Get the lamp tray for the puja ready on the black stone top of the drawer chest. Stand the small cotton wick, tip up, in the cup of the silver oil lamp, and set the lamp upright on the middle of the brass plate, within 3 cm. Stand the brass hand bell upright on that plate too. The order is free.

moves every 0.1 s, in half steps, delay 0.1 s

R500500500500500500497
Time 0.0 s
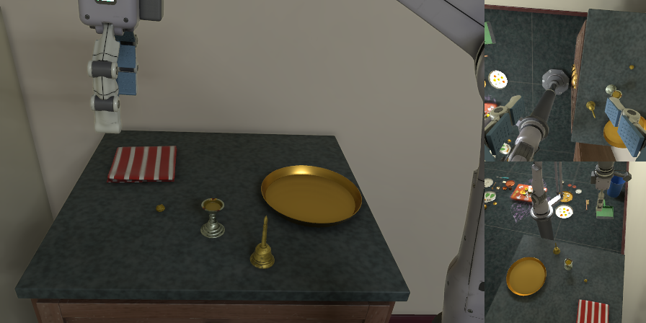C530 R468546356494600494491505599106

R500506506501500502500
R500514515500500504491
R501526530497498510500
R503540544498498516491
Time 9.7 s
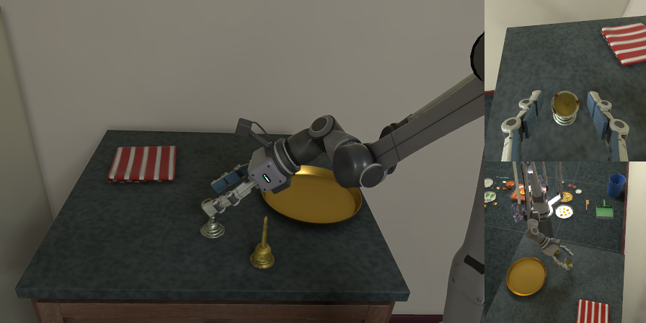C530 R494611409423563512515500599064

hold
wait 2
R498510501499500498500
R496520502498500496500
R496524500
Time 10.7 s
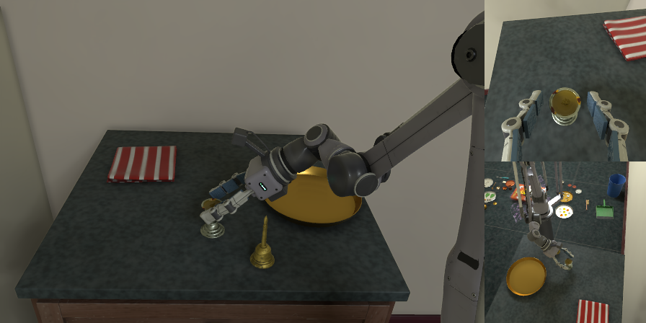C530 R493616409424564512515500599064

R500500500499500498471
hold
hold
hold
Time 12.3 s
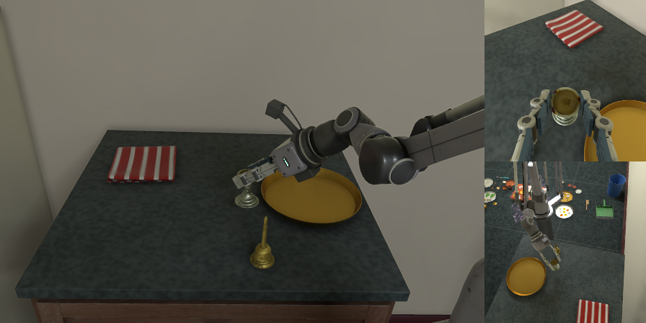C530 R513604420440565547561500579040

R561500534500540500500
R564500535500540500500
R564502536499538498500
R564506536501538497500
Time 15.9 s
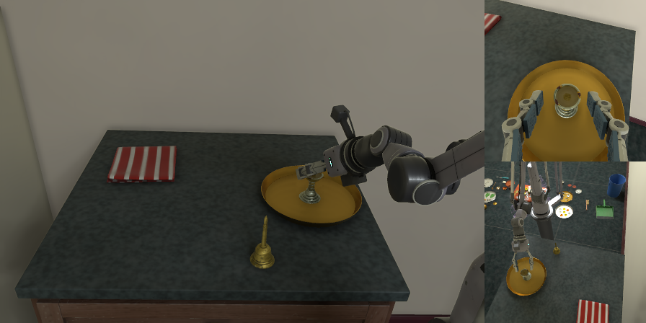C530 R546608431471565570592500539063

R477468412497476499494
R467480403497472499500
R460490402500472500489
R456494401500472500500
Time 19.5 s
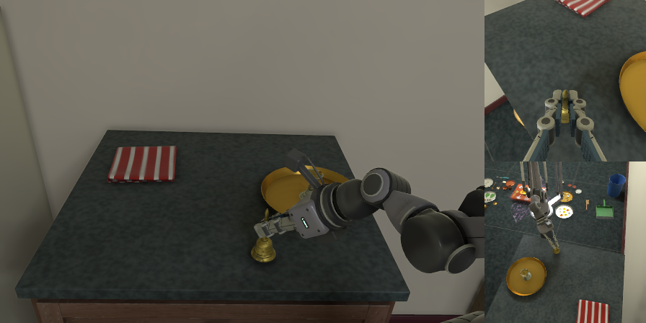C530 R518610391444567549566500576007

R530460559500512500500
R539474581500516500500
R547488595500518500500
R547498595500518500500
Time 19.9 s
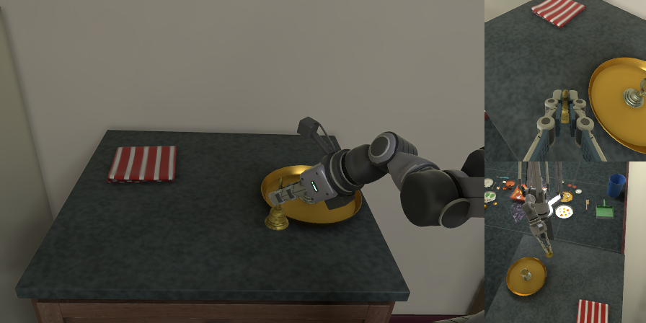C530 R526604407449567554573500568007

R543508586500516500500
R538516573502514499500
R527518550502510499500
R515516531
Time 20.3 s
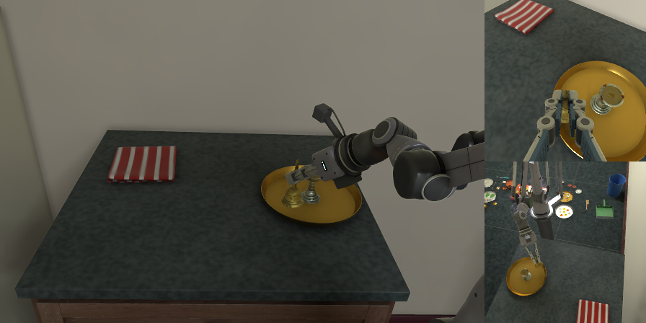C530 R535607424455567560580500560007

R505510513
hold
hold
hold
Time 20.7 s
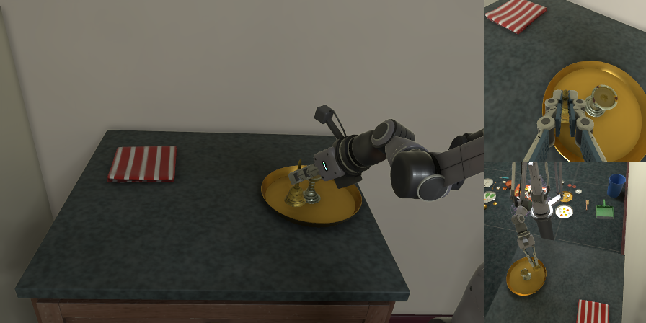C530 R535608425455567560580500560007

hold
hold
hold
hold
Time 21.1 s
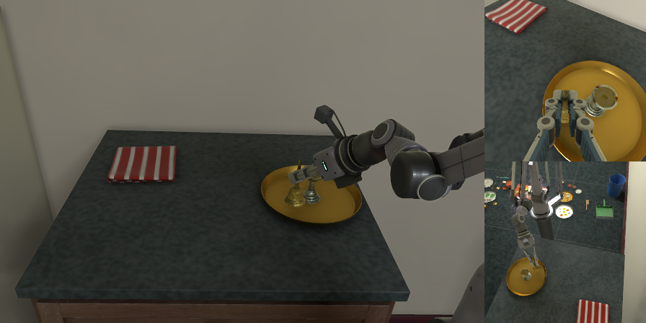C530 R535608425455567560580500560007

hold
hold
hold
hold
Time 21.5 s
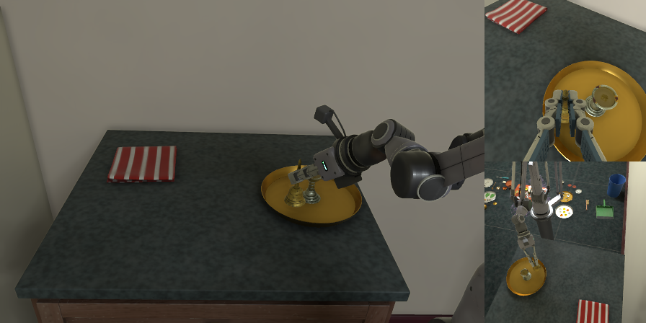C530 R535608425455567560580500560007

hold
hold
hold
R503508503
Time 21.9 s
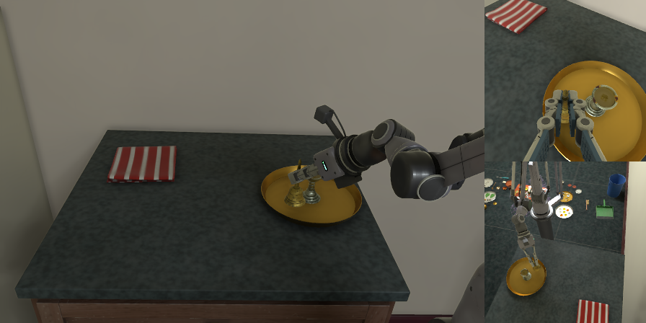C530 R535608425455567560580500560007

R504518505
R504524505
R503526503
R502522504
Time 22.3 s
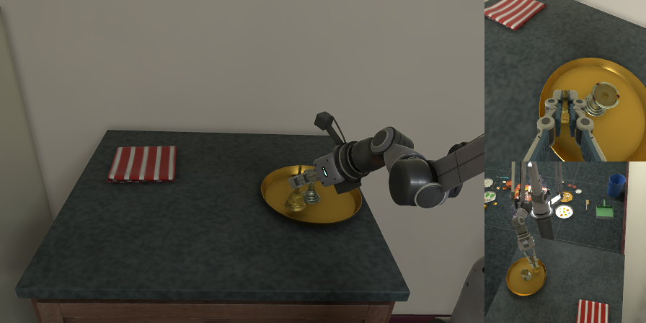C530 R536613426455567560580500560007

R501514502
R500506500
R500502500500500500514
hold
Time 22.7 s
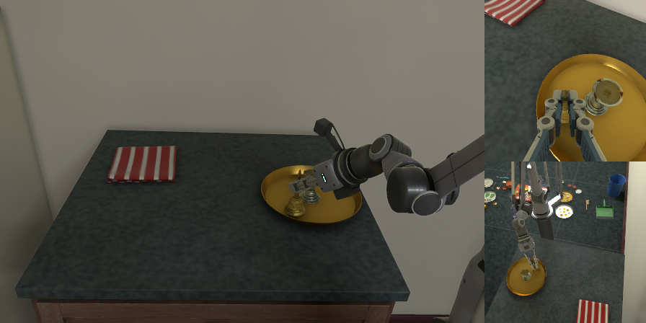C530 R536615426455567560580500560013

hold
hold
hold
R503492497497500499500
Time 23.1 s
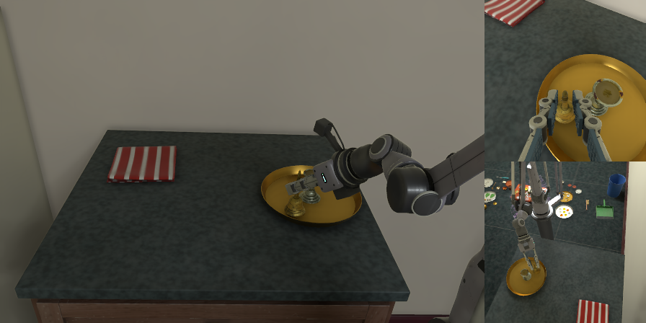C530 R536615426455567560580500560021

R507480491
R511466485497500499500
R515454479497500497500
R520440475496500495500
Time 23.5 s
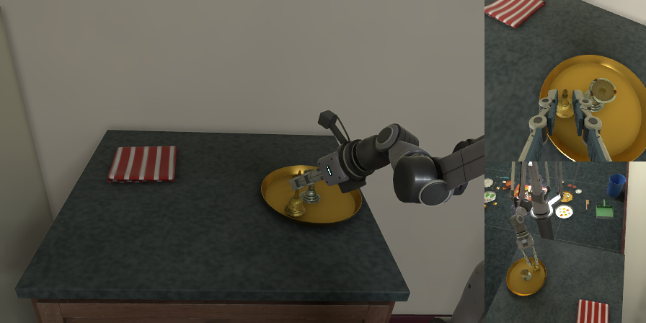C530 R539606422457569557580500560021

R521434472496500495510
R519440473494500496500
R517448478494500496540
R511462485494500496532
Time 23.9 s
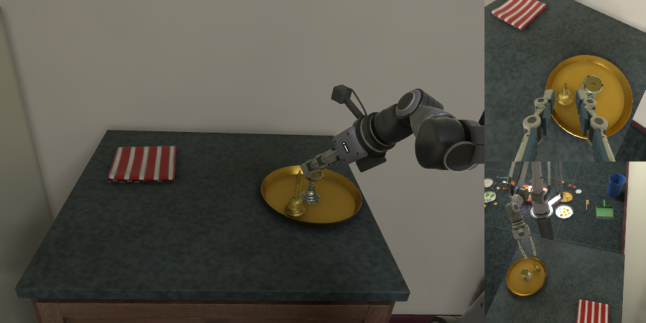C530 R543594417459573555580500560043

R507476491
R505488496
hold
hold
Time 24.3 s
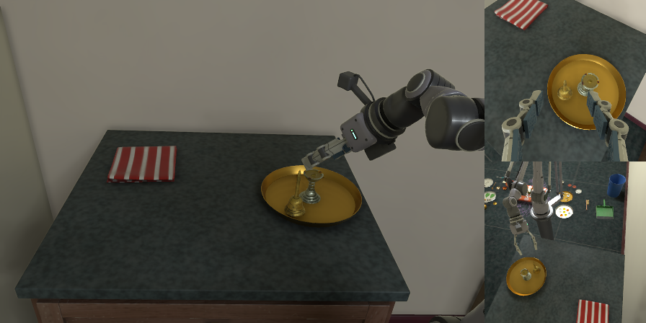C530 R544591416460574553580500560063

hold
hold
hold
hold
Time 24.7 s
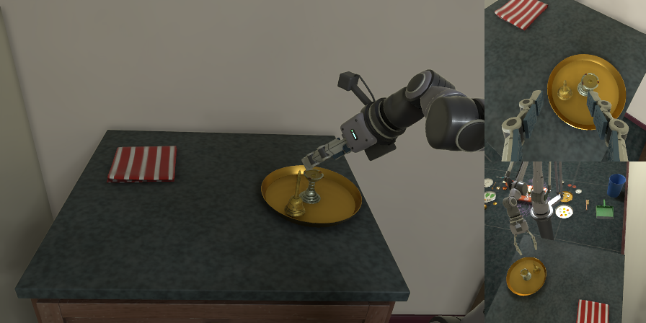C530 R544591416460574554580500560063

hold
hold
hold
hold
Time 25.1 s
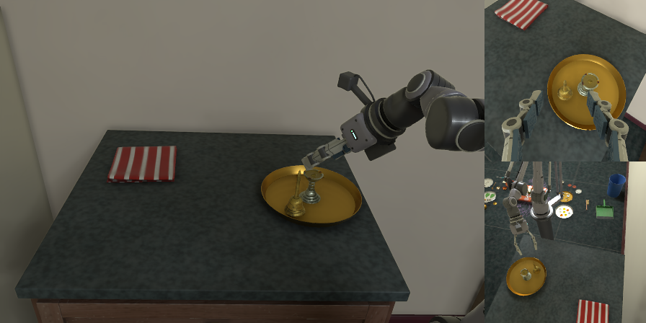C530 R544591416460574554580500560063

hold
hold
hold
hold
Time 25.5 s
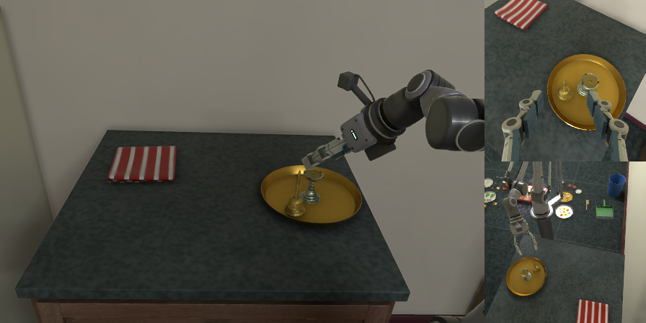C530 R544591416460574554580500560063

hold
hold
hold
hold
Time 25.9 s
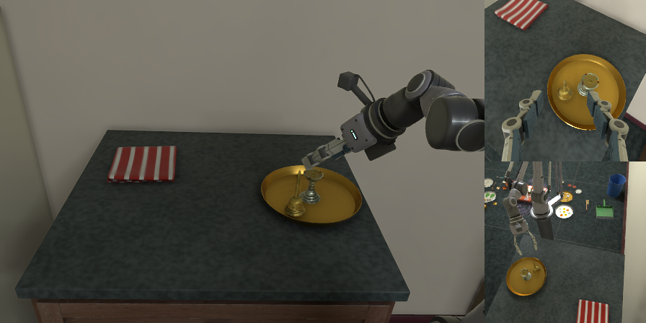C530 R544591416460574554580500560063

done
